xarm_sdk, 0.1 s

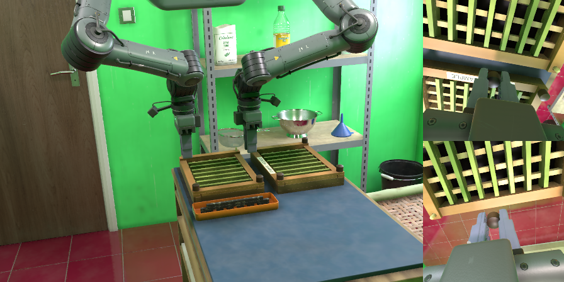R 128 -83 115, 0 0 -100, 100 -1 0, 19. L 120 115 105, 0 0 -100, -100 0 0, 19. Base. Camera 1414 -254 594, -93 18 -33, 21 98 -5
right.set_servo_cartesian([128.1, -83.1, 115.2, 179.9, 0.0, 89.5])
right.set_gripper_position(172)
left.set_servo_cartesian([120.4, 115.1, 104.8, -180.0, 0.0, -90.2])
left.set_gripper_position(172)
base.move(0.0, 0.0, 0.0)

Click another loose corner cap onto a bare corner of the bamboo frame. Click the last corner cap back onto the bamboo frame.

right.set_servo_cartesian([73.8, -82.4, 119.2, 180.0, 0.1, 89.6])
right.set_gripper_position(0)
left.set_servo_cartesian([72.4, 108.2, 103.8, -180.0, 0.0, -90.2])
left.set_gripper_position(0)
